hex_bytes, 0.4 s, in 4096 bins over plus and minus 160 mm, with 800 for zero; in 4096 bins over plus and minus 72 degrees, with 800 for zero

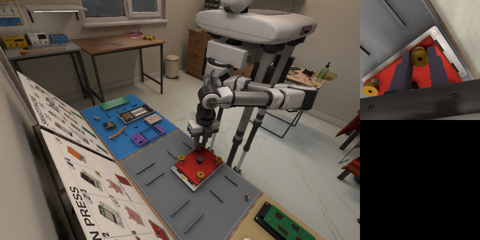R 115 498 487, 1 100 0, 95 -1 32, 23. Base. Camera 556, 4 61 79, 100 -7 0

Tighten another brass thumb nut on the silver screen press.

8008008008037FE88AFFC800800800
